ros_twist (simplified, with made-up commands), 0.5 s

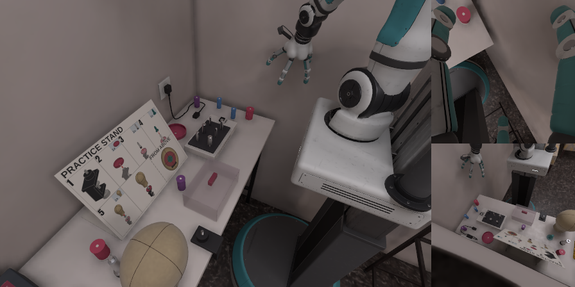R 298 -345 341, 15 -38 -91, -97 -21 -7, 158, tips 0 -90 147, 85 -28 147, 53 73 147, -53 73 147, -85 -28 147. Base. Camera 190 608 772, 30 -65 -70, -90 -44 3

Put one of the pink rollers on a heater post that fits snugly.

twist: {linear: {x: 0.011, y: -0.001, z: -0.003}, angular: {x: 0.00, y: 0.01, z: 0.00}}
gripper: {position: 0.158}
thumb: {thumb_x: 0.000, thumb_y: 0.000, thumb_z: 0.000}
index: {index_x: 0.000, index_y: 0.000, index_z: 0.000}
middle: {middle_x: 0.000, middle_y: 0.000, middle_z: 0.000}
ring: {ring_x: 0.000, ring_y: 0.000, ring_z: 0.000}
little: {little_x: 0.000, little_y: 0.000, little_z: 0.000}
cmd_vel: {linear: {x: -0.026, y: 0.002}, angular: {z: 0.000}}
